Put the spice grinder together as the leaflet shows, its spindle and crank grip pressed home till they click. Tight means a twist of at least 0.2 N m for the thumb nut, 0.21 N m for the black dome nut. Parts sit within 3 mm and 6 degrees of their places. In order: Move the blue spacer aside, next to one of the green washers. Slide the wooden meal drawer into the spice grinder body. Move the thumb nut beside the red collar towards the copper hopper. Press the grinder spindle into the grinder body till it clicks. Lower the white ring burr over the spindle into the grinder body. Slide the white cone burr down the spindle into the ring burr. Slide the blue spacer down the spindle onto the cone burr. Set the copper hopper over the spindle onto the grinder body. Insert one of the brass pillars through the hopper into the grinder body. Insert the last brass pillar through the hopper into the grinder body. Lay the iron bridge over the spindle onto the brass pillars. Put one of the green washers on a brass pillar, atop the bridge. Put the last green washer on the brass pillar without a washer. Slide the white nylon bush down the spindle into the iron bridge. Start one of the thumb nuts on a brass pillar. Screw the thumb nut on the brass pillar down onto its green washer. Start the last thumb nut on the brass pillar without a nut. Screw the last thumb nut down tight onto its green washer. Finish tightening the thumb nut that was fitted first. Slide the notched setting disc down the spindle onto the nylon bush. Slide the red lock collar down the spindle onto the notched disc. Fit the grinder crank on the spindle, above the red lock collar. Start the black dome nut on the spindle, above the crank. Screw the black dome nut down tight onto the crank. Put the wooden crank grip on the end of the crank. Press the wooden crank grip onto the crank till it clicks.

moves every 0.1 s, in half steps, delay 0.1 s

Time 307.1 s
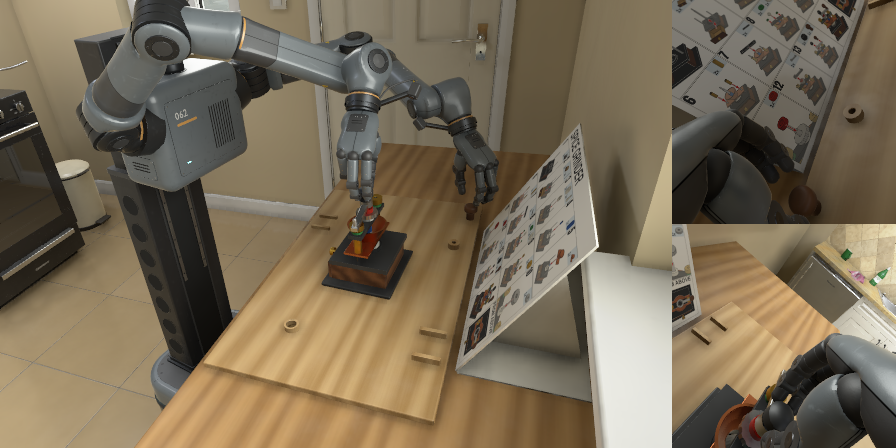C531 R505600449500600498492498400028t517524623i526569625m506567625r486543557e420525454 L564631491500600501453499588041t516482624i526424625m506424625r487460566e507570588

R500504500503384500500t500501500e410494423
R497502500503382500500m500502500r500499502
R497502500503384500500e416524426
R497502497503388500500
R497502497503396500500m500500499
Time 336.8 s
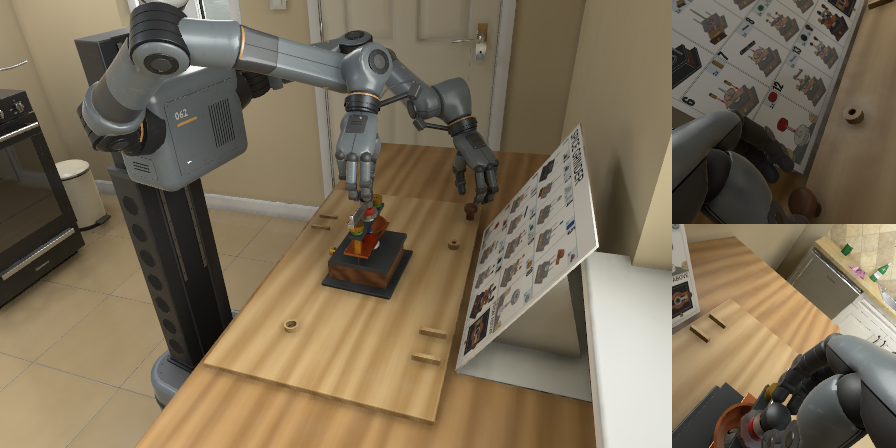C531 R505599448500600500470500405025t517525624i525568624m506567624r486543557e426531453 L564631491500600501453499588041t516482624i526424625m506424625r487460566e507570588

R493460487500456500500t500499500r500499503e453474476 L500498503
R490474482500442500500i500501500m500501500r500498506e440478464 L499498501
R490492479500436500500r500498507e439488454
R490506479501436501500r500499505e437498450
R489512477503436500500r500499504e436506448 L500500497
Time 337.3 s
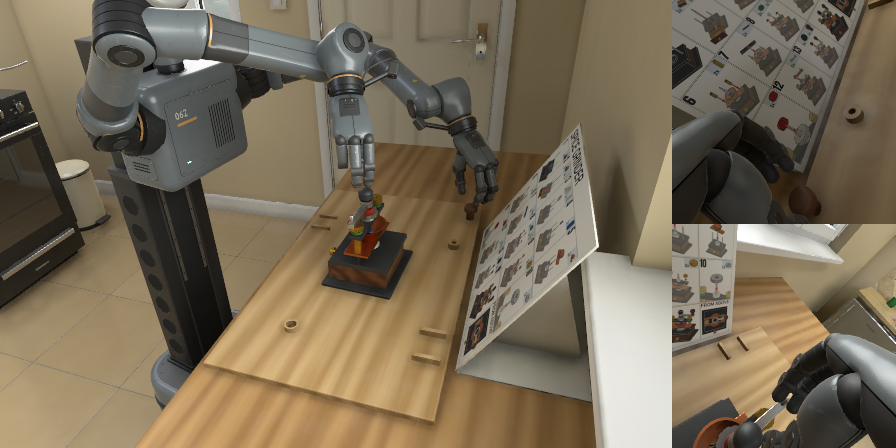C531 R503591444500600499516499401026t517525623i525569624m506568624r487541563e410526443 L564631491500600501453499588041t516482624i526424625m506424625r487460566e507570588

R489516477501438499500e436512448
R487518479500438500500r500500502e439518451
R489518480500436500500e442524454
R490520479501436499500e442528457
R490522479501440499500
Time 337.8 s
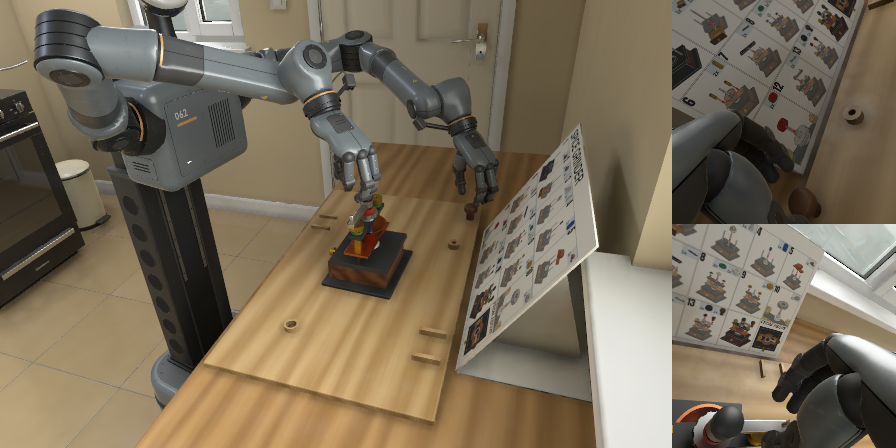C531 R500596438500600499569499428027t517525623i526569624m506568624r487540567e394532431 L564631491500600501452499588041t516482624i526424625m506424625r487460566e507570588

R490530479500442500500
R493534484500456500500
R496536493503480500500
R499528499
R500514500500500500500
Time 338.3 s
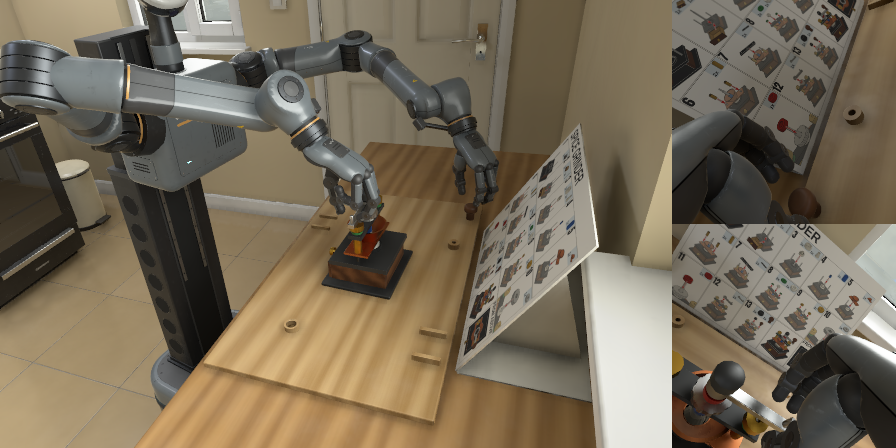C531 R499604434500600500590500457027t517525623i526569624m506568624r487540567e389538425 L564631491500600501452499588041t516482624i526424625m506424625r487460566e507570588

hold
hold
hold
L500500500
Rt500504500i500496500m500495500
hold
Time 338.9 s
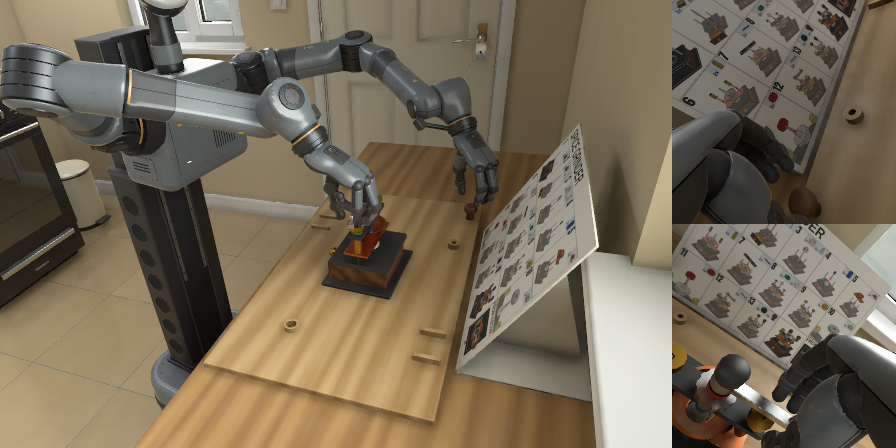C531 R499605434500600500590500457025t517526623i525568624m506567624r487540567e389538425 L564631491500600501452499588041t516482624i526424625m506424625r487460566e507570588

Rt500504500i500496500m500495500
Rt500504500i500496500m500495500
Ri500496500m500495500
Rt500504500i500496500m500495500
Rt500504500i500496500m500495500
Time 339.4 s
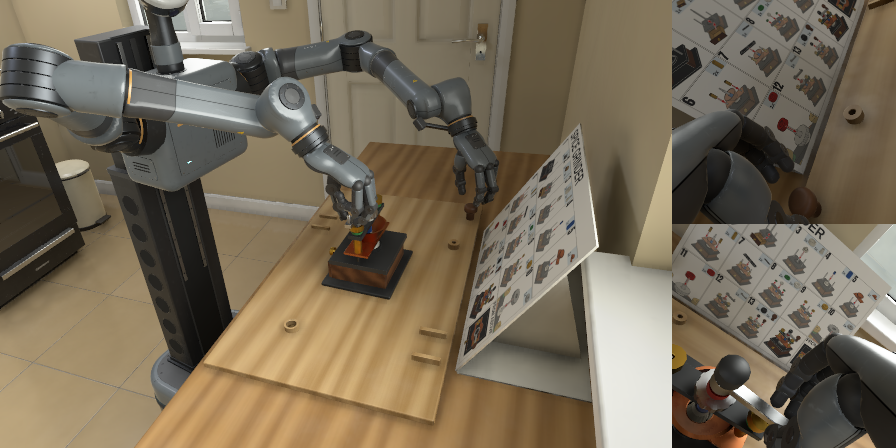C531 R499605434500600500590500457013t517531623i525562624m506560625r487540567e389538425 L564631491500600501452499588041t516482624i526424625m506424625r487460566e507570588

Rt500504500i500496500m500495500
Rt500499500i500496500m500500499
Ri500496500
Rt500504499i500499500m500497499
Rt501510498i500498499m500494499r500500498
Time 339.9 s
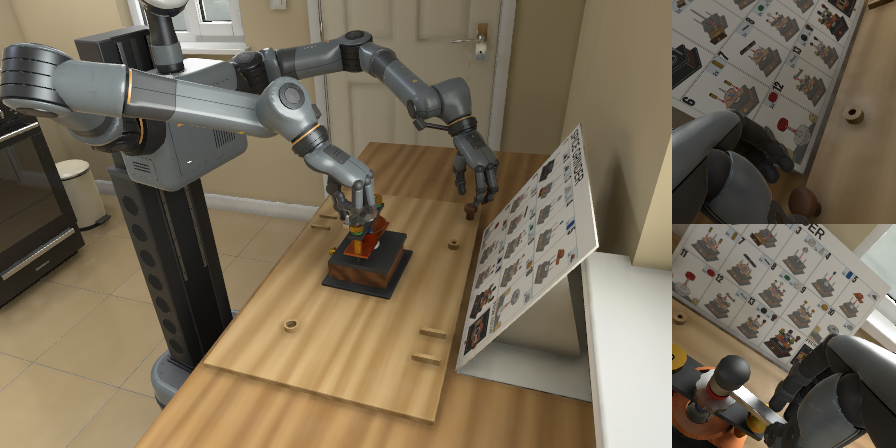C531 R499605434500600500590500457009t517532624i524558625m506558624r487540567e389538425 L564631491500600501452499588041t516482624i526424625m506424625r487460566e507570588

Rt501513496i500497498m500493498r500500497
Ri500496498
R503502500500492500500t501507498i500498499m500496498r500500497
R511506500500480500500t501503500r500500497
R513508498500478500500t501502500r500500497
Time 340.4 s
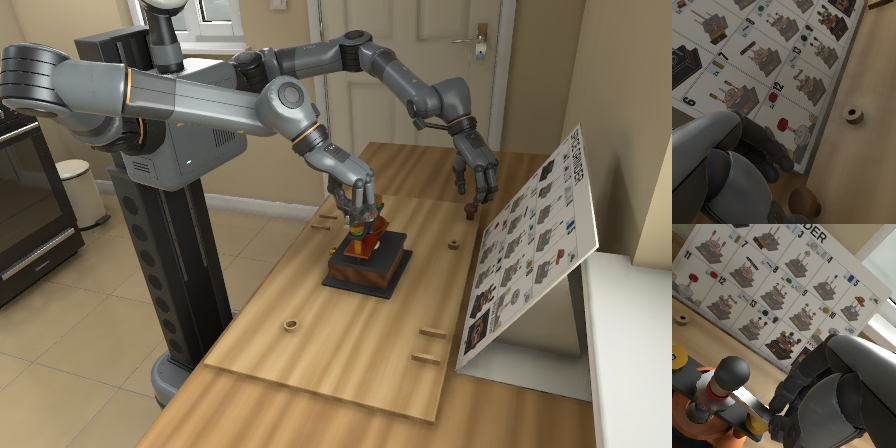C531 R499604434501600500593499464000t516539622i524556623m506553623r487540562e389538425 L564631491500600501453499588041t516482624i526424625m506424625r487460566e507570588

Rt501504499i500499500r500500497
Rm500498500r500501498
R504508501t502506498m500498499r500501498e503496503 L503502503
Ri500499499r500501498
Rr500501498
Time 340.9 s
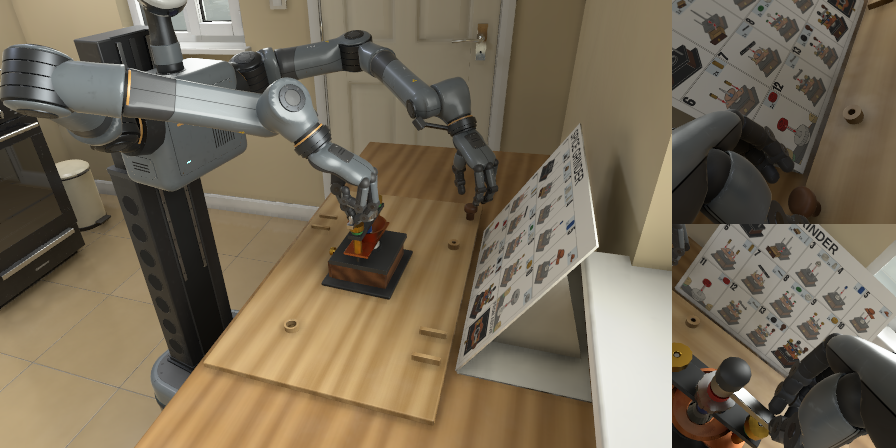C531 R500604434501600499595499468000t516539622i524555623m506553623r487541558e389538425 L564631491500600501452499588041t516482624i526424625m506424625r487460566e507570588

hold
R504508501500496500500m500497499r500501499
R507508501500492500500
R507508501501492501500
hold
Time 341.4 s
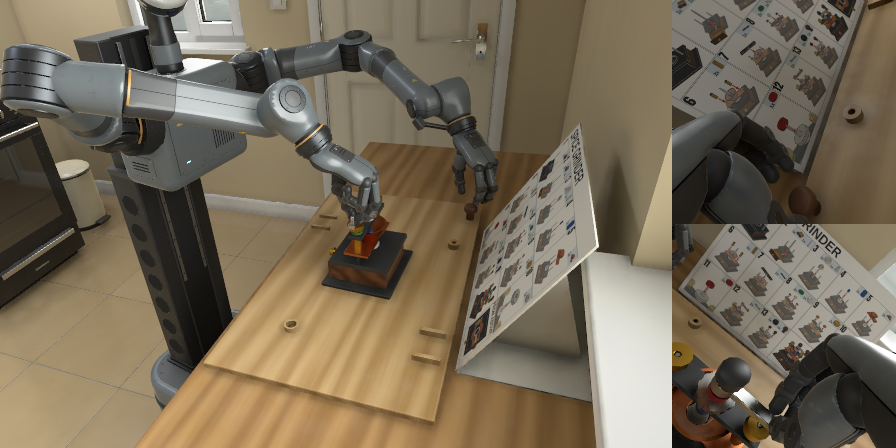C531 R501604434501600499596499472000t516539622i524554623m506553624r486543557e389538425 L564631491500600501452499588041t516482624i526424625m506424625r487460566e507570588

R501508501500498500500
L500500497
hold
R501508501501498501500
R504508501501492501500
